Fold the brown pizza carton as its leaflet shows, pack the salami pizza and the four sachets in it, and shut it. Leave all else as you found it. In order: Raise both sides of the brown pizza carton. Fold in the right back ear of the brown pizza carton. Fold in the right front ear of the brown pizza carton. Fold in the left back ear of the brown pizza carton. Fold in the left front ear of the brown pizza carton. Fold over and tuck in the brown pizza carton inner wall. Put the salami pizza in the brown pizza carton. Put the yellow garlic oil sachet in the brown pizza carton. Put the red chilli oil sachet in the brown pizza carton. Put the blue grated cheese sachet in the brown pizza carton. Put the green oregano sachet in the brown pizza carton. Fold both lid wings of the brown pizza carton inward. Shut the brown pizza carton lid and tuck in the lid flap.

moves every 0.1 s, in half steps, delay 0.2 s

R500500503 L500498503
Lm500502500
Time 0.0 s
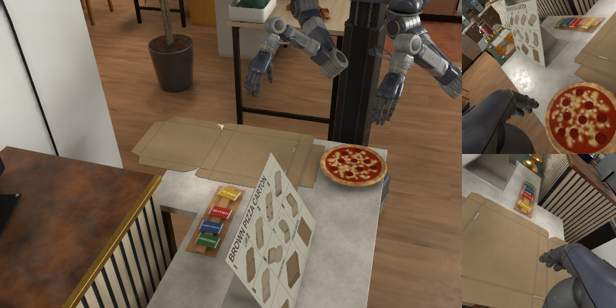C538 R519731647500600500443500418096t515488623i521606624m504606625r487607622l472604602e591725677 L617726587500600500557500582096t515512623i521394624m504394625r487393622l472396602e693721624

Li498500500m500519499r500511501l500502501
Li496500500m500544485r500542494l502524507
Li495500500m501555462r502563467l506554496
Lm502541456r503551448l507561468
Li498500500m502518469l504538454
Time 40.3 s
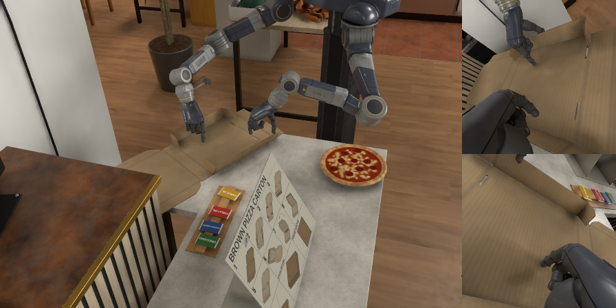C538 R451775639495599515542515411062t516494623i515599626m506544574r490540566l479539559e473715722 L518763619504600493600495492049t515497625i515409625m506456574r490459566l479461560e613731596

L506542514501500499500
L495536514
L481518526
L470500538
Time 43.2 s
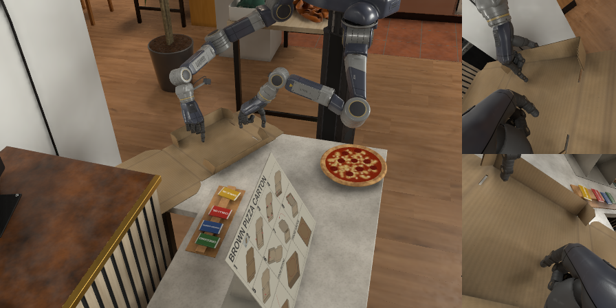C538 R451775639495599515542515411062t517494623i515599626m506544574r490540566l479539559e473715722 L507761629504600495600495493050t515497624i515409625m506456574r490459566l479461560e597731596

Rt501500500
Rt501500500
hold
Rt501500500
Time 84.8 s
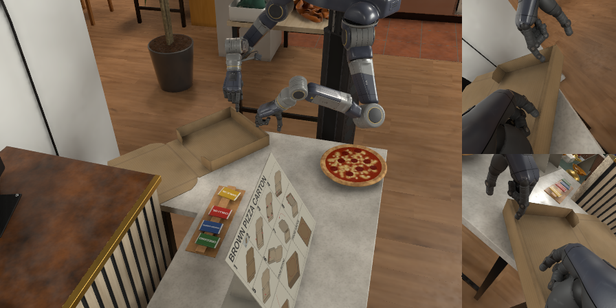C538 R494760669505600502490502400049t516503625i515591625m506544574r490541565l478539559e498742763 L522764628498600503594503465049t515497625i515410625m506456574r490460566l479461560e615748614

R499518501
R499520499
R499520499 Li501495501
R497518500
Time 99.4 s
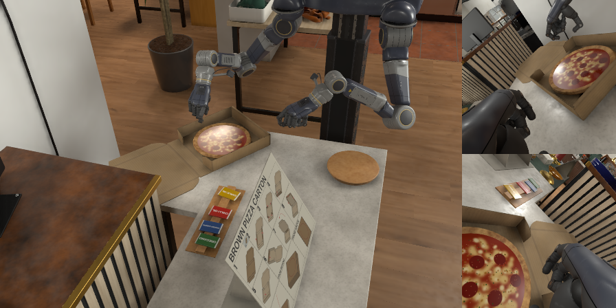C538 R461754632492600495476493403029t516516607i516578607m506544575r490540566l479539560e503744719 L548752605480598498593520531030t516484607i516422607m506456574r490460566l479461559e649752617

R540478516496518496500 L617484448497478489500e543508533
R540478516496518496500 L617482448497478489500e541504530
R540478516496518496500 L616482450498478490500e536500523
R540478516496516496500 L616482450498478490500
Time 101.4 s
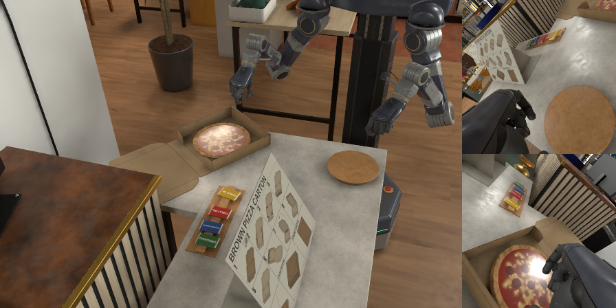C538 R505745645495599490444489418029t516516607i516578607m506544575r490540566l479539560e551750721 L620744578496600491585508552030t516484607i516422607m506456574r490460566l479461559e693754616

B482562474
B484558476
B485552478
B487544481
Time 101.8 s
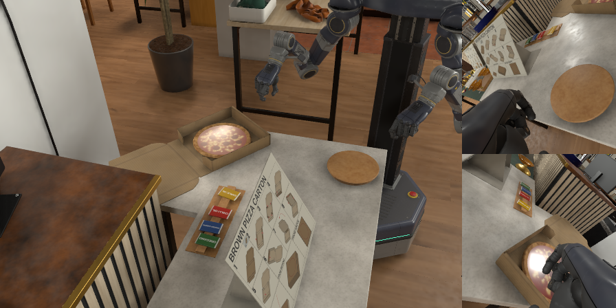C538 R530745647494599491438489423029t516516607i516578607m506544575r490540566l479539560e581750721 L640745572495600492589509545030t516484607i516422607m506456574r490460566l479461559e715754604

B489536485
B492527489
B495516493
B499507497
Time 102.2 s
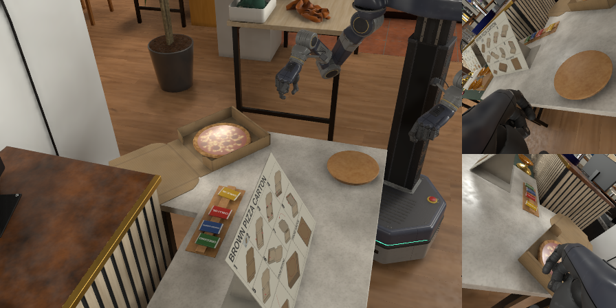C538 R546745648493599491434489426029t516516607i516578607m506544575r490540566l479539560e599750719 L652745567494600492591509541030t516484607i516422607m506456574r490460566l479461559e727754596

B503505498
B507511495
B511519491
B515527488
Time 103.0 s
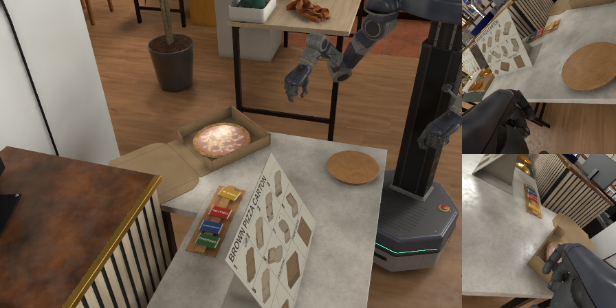C538 R554745639493599491430489429029t516516607i516578607m506544575r490540566l479539560e610750705 L655744553494600492593509536030t516484607i516422607m506456574r490460566l479461559e731754576

B532554476
B534557475
B535558474
B535559473
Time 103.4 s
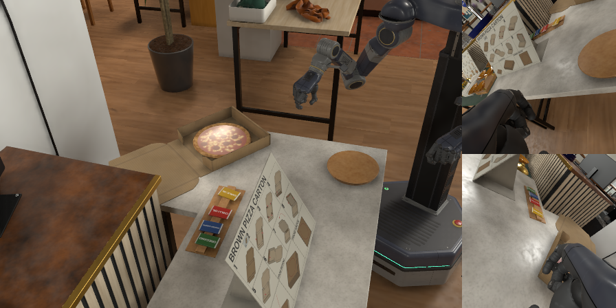C538 R560745624493599492425489435029t516516607i516578607m506544575r490540566l479539560e622750685 L655744531493600493595509529030t516484607i516422607m506456574r490460566l479461559e733754547

B535560473
B535559473
B534557474
B532554476
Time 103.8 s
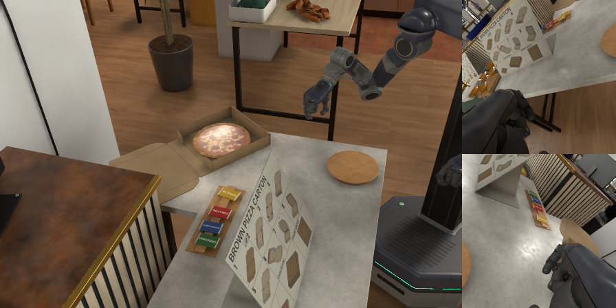C538 R567745606492599493420489441029t516516607i516578607m506544575r490540566l479539560e634750662 L654745505493600493597508521030t516484607i516422607m506456574r490460566l479461559e733754515

B529550478
B526545479
B523540482
B520534485
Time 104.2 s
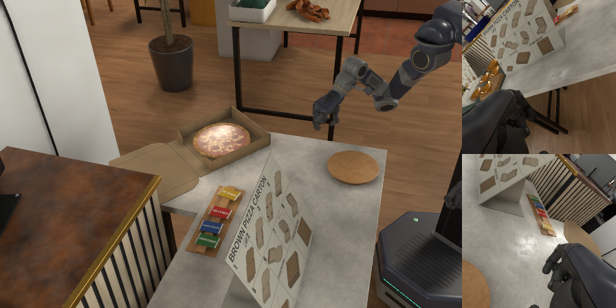C538 R572745589491599494416489447029t516516607i516578607m506544575r490540566l479539560e642750641 L652745482492600494599508514030t516484607i516422607m506456574r490460566l479461559e731754487

B516527488
B511520491
B507513494
hold
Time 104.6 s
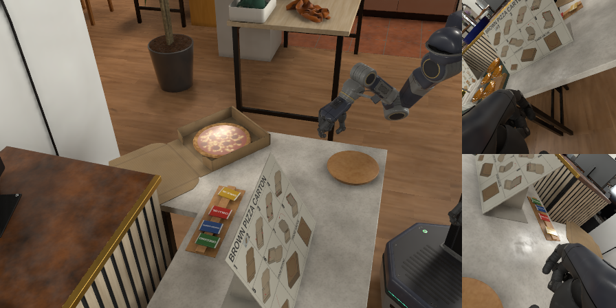C538 R575745578491599494414489451029t516516607i516578607m506544575r490540566l479539560e646750629 L649745468492600495599508510030t516484607i516422607m506456574r490460566l479461559e729754472

B505501498
B512500496
B521501492
B530502489
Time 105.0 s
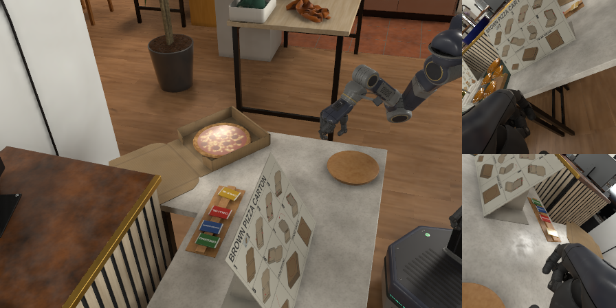C538 R574745578491599494413489452029t516516607i516578607m506544575r490540566l479539560e645750627 L648744467492599494599509509030t516484607i516422607m506456574r490460566l479461559e727754469

B538503486
B544503483
B550503480
B555503479
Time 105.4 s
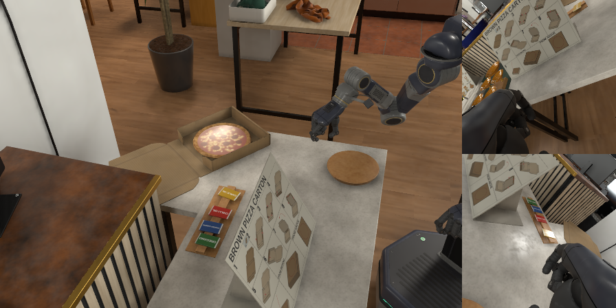C538 R564745574491599494411489455029t516516607i516578607m506544575r490540566l479539560e635750620 L633745460492600495599509505030t516484607i516422607m506456574r490460566l479461559e710754459

B558503478
B561503477
B562504476
B562504476
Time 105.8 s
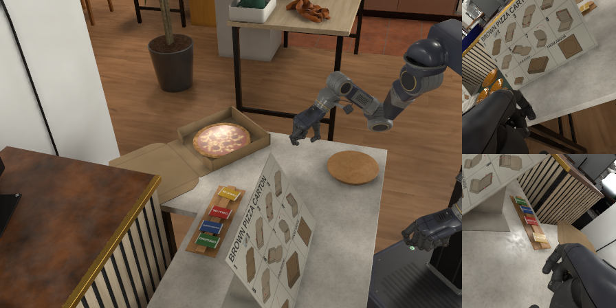C538 R545745569490599495409489461029t516516607i516578607m506544575r490540566l479539560e619750610 L607745451491600495600508499030t516484607i516422607m506456574r490460566l479461559e683754444

B560503477
B557503478
B553503479
B548503481
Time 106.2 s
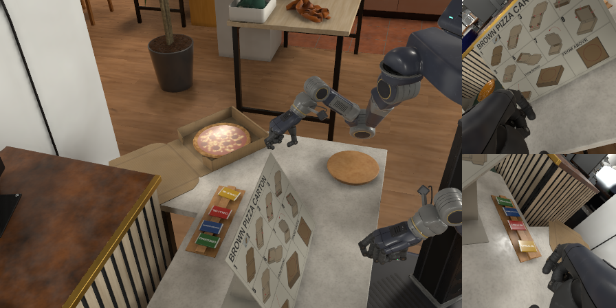C538 R524745565490599496406489467029t516516607i516578607m506544575r490540566l479539560e602750601 L577745443491600496599508492030t516484607i516422607m506456574r490460566l479461559e654754431

B542503484
B535502487
B527502490
B519501493
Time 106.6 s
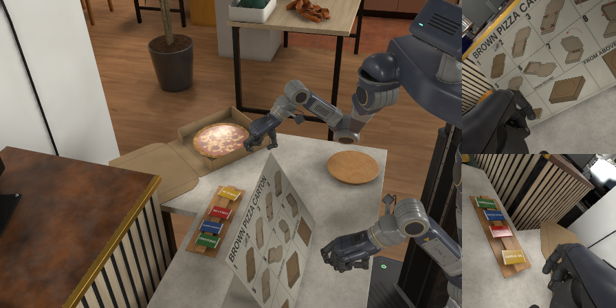C538 R508745563490599496404489473029t516516607i516578607m506544575r490540566l479539560e589750595 L555745438491600496599508486030t516484607i516422607m506456574r490460566l479461559e632754423

B510501496
hold
hold
hold
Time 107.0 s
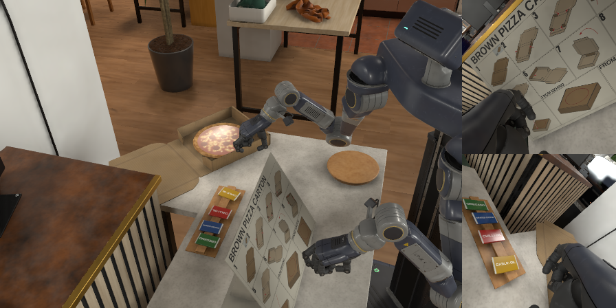C538 R503745562490599496404489474029t516516607i516578607m506544575r490540566l479539560e586750593 L547745437491600496598508484030t516484607i516422607m506456574r490460566l479461559e626754421

hold
hold
R474516478503472497500t499495506i499505507 L501500499t499505505i499495507
R451530459505442494500
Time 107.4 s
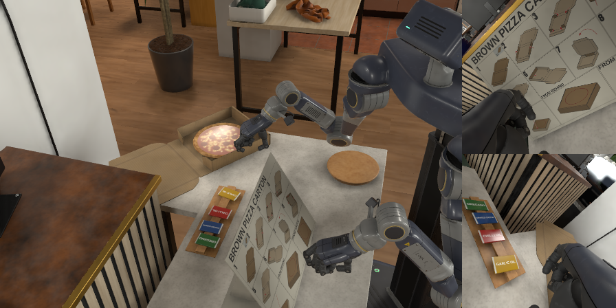C538 R503745563490599496404489474029t516516607i516578607m506544575r490540566l479539560e585750593 L548745437491600496598508484030t516484607i516422607m506456574r490460566l479461559e626754421

R441536452507432493500
R440538449505432494500t500498502 L503500500t500502502
R440540449505434494500
R448542454504440496500 L504500498
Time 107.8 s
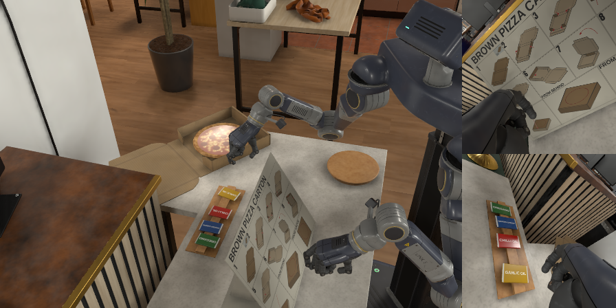C538 R493752554496600498421496438037t515511613i515583614m506544575r490540566l479539560e571742599 L548745437491600496598508484037t515489612i515417614m506456574r490460566l479461559e627754421

R466556468501458499500e456482491
R484568485501478501500
R497546497
R501514499
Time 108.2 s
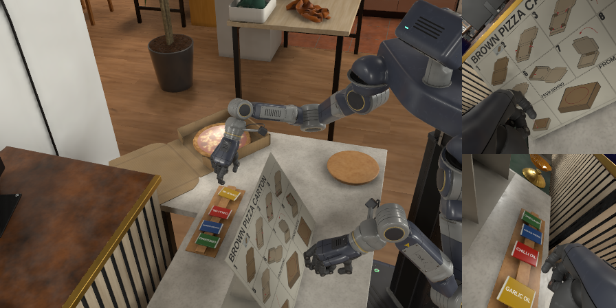C538 R483763546501600500450500414038t515511613i515583614m506544575r490540566l479539560e561738598 L548745437491600496598508484038t515490613i515417614m506456574r490460566l479461559e627754421

R503500500
R503498500500500500500
R503502500
R501514499
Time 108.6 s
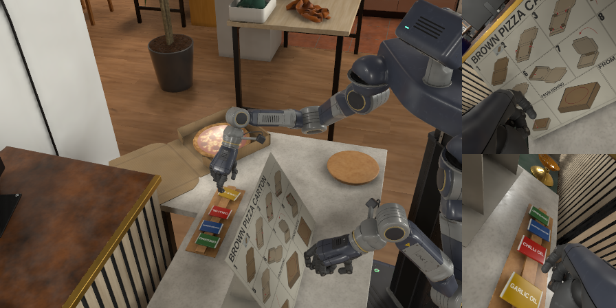C538 R483767546500600500451500413038t515511613i515583614m506544575r490540566l479539560e561739597 L548745437491600496598509484038t515490613i515417614m506456574r490460566l479461559e627754421

R503528497500502500500
R504534498
R503530500
R501526499
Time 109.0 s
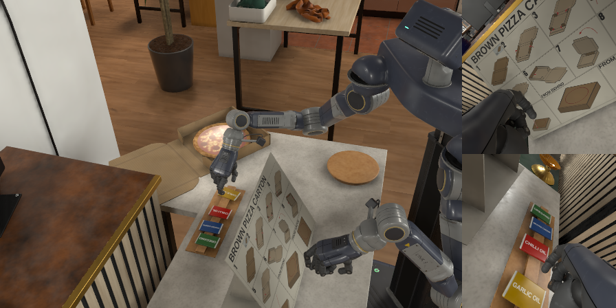C538 R483772545500600500450500413038t515511613i515583614m506544575r490540566l479539560e563741596 L548745437491600496598508484038t515490613i515417614m506456574r490460566l479461559e627754421

R503524500
hold
R501506501
hold
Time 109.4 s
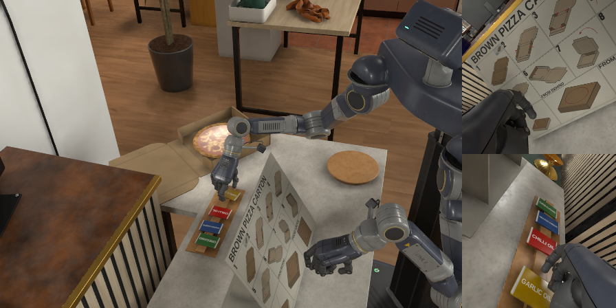C538 R483777545500600500450500413038t515511613i515583614m506544575r490540566l479539560e564742595 L548745437491600496598509484038t515490613i515417614m506456574r490460566l479461559e627754421

hold
R501510501t501508494i501491494
R501516501t502512494i502488494
R501514499t502512495i502489495
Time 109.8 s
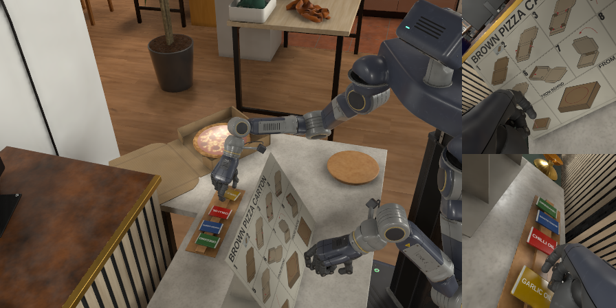C538 R483777546500600500450500413035t515512612i515581613m506544575r490540566l479539560e564742595 L548745437491600496598509484038t515490613i515417614m506456574r490460566l479461559e627754421

Rt500501499i501497498m500499499l500500499
R504504498t500504498i500497498m500500497r500501498l500500498
Rr500500497l501500497
R503496500i500497499m500500497r500500497
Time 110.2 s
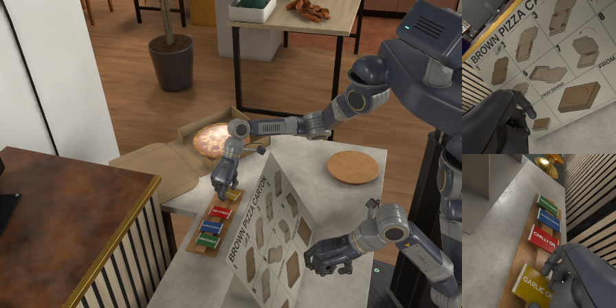C538 R483779545500600500450500413025t516518607i517574607m506544574r490540565l478539559e565743594 L548745437491600496598508484038t515490613i515417614m506456574r490460566l479461559e627754421

R503482500m500500497r500500497l501500497
R503456500e486482515
R501440499t500504499i501495499m500500497r500501497
R501456501t500505499i501494498m500500497l500501498
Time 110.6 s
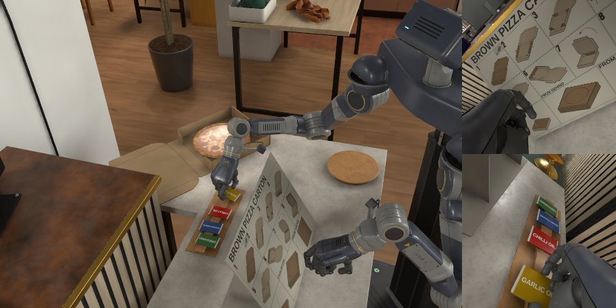C538 R483774545500600500450500413025t516520606i516575607m506544570r490540562l479539555e564741595 L548745437491600496598508484038t515490613i515417614m506456574r490460566l479461559e627754421

hold
Rt500506499i501493498m500500497r500501497l500501498
hold
R501494501m500500497l500501498
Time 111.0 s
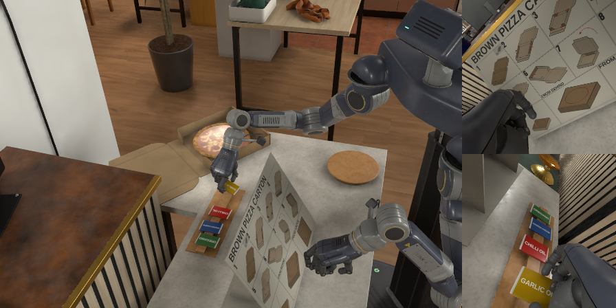C538 R483769546500600500450500413025t516520606i517574607m506544566r490541559l479540553e562739597 L548745437491600496598508484038t515490613i515417614m506456574r490460566l479461559e627754421

R500462511500504500500m500501498r499501498
R498432531500508500500
R497446574500518500500 L503498500501500501500
R494478612500526500500e528488532
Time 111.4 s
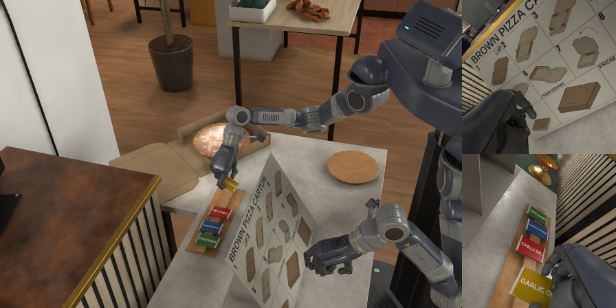C538 R483762549500600500448500415025t516519607i517574607m506545564r490542556l478541552e561737599 L548745437491600496598508484038t515490613i515417614m506456574r490460566l479461559e627754421

R490494633500532500500e535490530
R489496638500532500500e531490526 L503500500
R490498636500532500500e525486523
R490498633500532500500e518484522 L504500498
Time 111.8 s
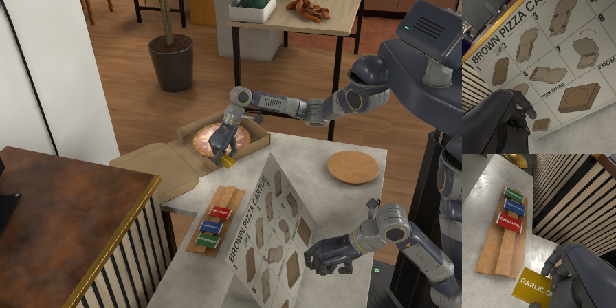C538 R481759576500600500430500428025t516519607i517574607m506545563r490542556l478541551e568735605 L548745437490599497598509484038t515490613i515417614m506456574r490460566l479461559e627754422

R490496633500534500500e511480521
R491496635503534500500e504476523
R491496635503532500500e498472523
R490498633501532501500e492468520
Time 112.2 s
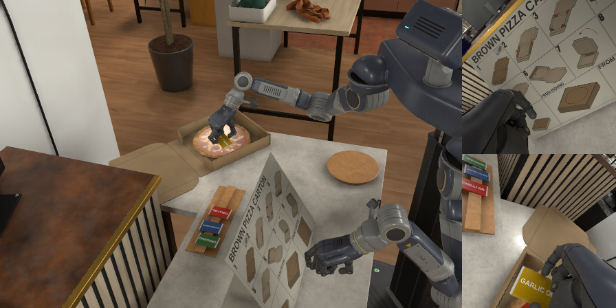C538 R478758605501600499415500448025t516519607i517574607m506545563r490542556l478541551e570730610 L548745437490599497598509484038t515490613i515417614m506456574r490460566l479461559e627754422

R490498633501532501500e485462519 L503498500
R491502626501530501500e481460518
R493518601501526501500
R495538569503518500500
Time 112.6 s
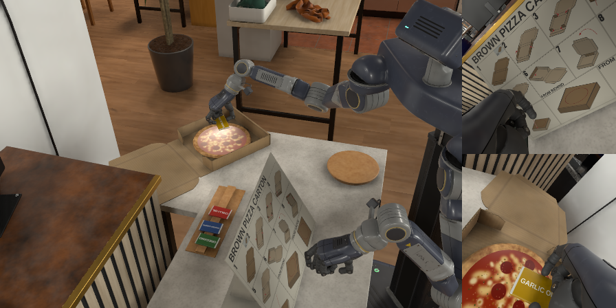C538 R476759635500600499405500470025t516519607i517574607m506545563r490542556l478541551e568722614 L548745437490599497598509484038t515490613i515417614m506456574r490460566l479461559e627754422

R497558535503510500500
R500570511
R501564499
R503548497
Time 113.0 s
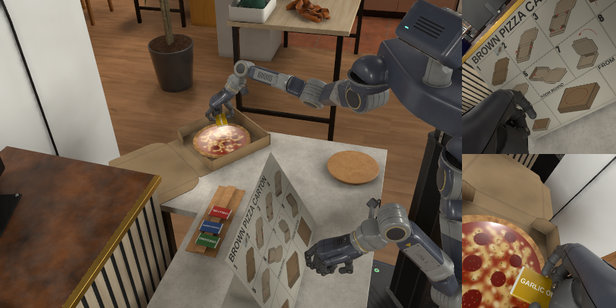C538 R475771645501600499402500478025t516519607i517574607m506545563r490542556l478541551e564722613 L548745437490599497598509484038t515490613i515417614m506456574r490460566l479461559e627754422

R501524496
L504500498500500503500
R501498499
L503500500500500500500
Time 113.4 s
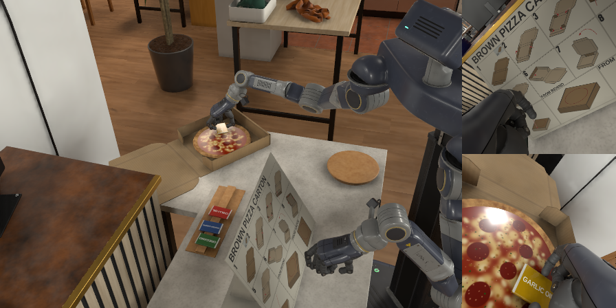C538 R475777644500600500402500478025t516519607i517574607m506545563r490542556l478541551e563724611 L548745437490599497598510484038t515490613i515417614m506456574r490460566l479461559e628755423

hold
hold
L501498499
hold
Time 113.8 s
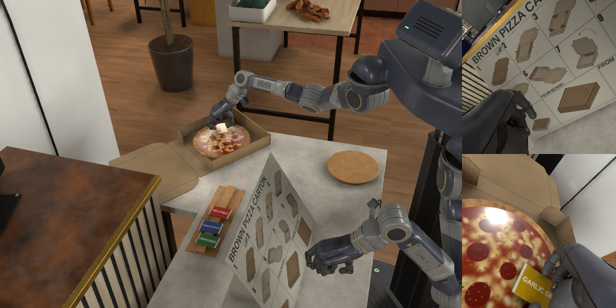C538 R474777644500600500402500478025t516519607i517574607m506545563r490542556l478541551e563724611 L548745437490599497598510484038t515490613i515417614m506456574r490460566l479461559e628755423

hold
R504496498
hold
hold
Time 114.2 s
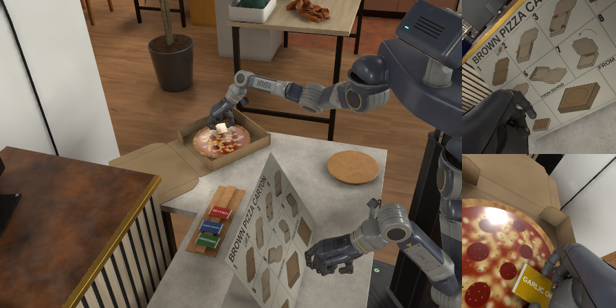C538 R475777644500600500402500478025t516519607i517574607m506545563r490542556l478541551e564724611 L548744437490599497598510484038t515490613i515417614m506456574r490460566l479461559e627754422

hold
R501494499t500503499i500497499
R501490499t501500500i500499500
R501488499t499498500i500502500
R501482499t498497501i500503500
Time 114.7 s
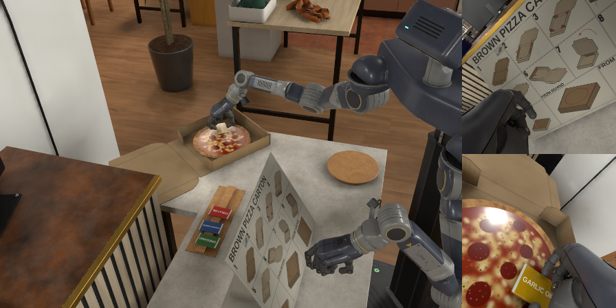C538 R475777644500600500402500478025t516519607i516574607m506545563r490542556l478541551e564724611 L548744437490599497598510484038t515490613i515417614m506456574r490460566l479461559e628755422

R501454499t499495504i499506503m500500501r500500501l500500501
R501426496t500493507i499507507m500499505r500499502
R502422480500496500500m500498507r500498506l501498505e509480517
R504434460500490500500t500497503m500499507r500499504l500499503
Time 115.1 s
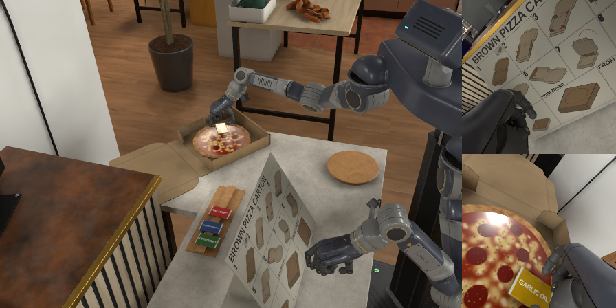C538 R474770644500600500402500478031t515515609i516579609m506545564r490542557l478541552e565722613 L548745437490599497598509484038t515490613i515417614m506456574r490460566l479461559e627754422

R503458426500482500500m500500506
R504478397499476499500r500500502l500500502
R503490377499470499500
R503496368499468501500r500500502e504528484
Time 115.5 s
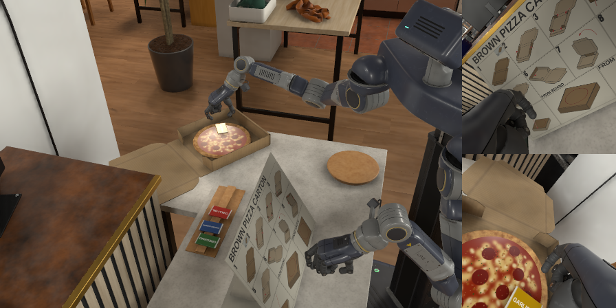C538 R475758632500600501405500469037t515511614i515583614m506543573r490541561l478540555e568724613 L548744437490599497598510484038t515490613i515417614m506456574r490460566l479461559e628754422

R503500363499468501500r500500502l501500502e499524483
R504498364499468499500r500500502e491520480
R503498365499468499500r500500502e482516478
R503500365499468499500l500500501e477514478
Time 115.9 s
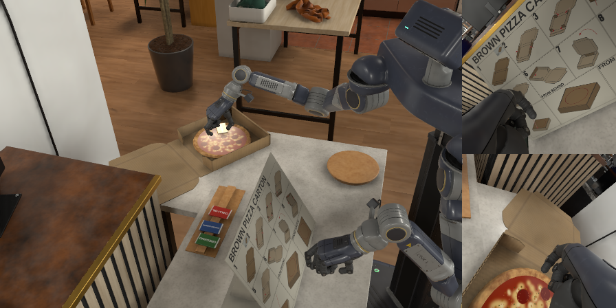C538 R475757604500600501415500447037t515511614i515583614m506544574r490541564l478540558e568730609 L548744437490599497598509484038t515490613i515417614m506456574r490460566l479461559e627754422

R503498365499468501500e472512477
R503498365499468501500e467508474
R503498365500468500500e461502471
R506498365499470499500e455498469
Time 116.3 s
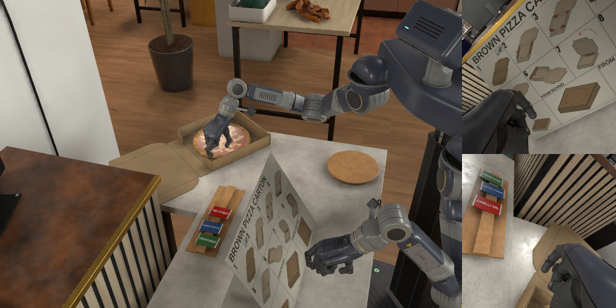C538 R475757574500600500430500428037t515511614i515583614m506544574r490541565l478540559e562732604 L548745437490599497598510484038t515490613i515417614m506456574r490460566l479461559e627754422

R504498367497470500500e449496466
R503498368499468501500e446494461
R503502371500470500500e445490456
R503510382500472500500e450492453
